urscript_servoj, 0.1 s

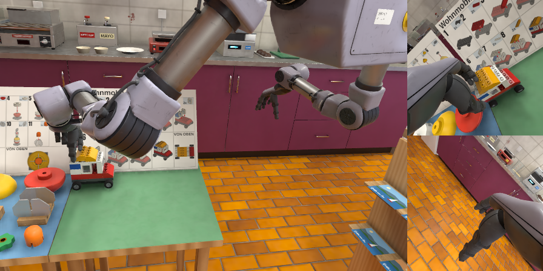R joints 1 9 101 8 -65 2, 491 -317 148, 0 0 -100, 100 0 0, 96, tips 15 -12 123, 26 105 124, 5 106 125, -16 106 122, -40 102 103. L joints 1 39 87 55 -54 -27, 473 481 132, 1 0 -100, -94 33 0, 50, tips 15 -14 124, 23 -79 125, 5 -79 126, -11 -41 66, -27 -37 60. Torso joints 563. Base. Camera -393 585 597, 76 -49 -43, -52 -85 7
servoj([0.0185, 0.1495, 1.7684, 0.1328, -1.1392, 0.0321]) # right
rq_move(0) # right
set_thumb([0.015, -0.012, 0.123]) # right
set_index([0.026, 0.105, 0.124]) # right
set_middle([0.005, 0.106, 0.125]) # right
set_ring([-0.016, 0.106, 0.122]) # right
set_little([-0.040, 0.102, 0.103]) # right
servoj([0.0121, 0.6776, 1.5114, 0.9531, -0.9380, -0.4680]) # left
rq_move(123) # left
set_thumb([0.015, -0.014, 0.124]) # left
set_index([0.023, -0.079, 0.125]) # left
set_middle([0.005, -0.079, 0.126]) # left
set_ring([-0.011, -0.041, 0.066]) # left
set_little([-0.027, -0.037, 0.060]) # left
set_torso([0.563])
set_base([0.000, 0.000, 0.0000])

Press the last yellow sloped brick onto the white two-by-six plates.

servoj([0.0154, 0.1532, 1.7718, 0.1352, -1.1402, 0.0332]) # right
servoj([0.0113, 0.6639, 1.4965, 0.9423, -0.9450, -0.4766]) # left
rq_move(120) # left
set_index([0.023, -0.080, 0.125]) # left
set_ring([-0.011, -0.040, 0.066]) # left
set_little([-0.027, -0.038, 0.060]) # left
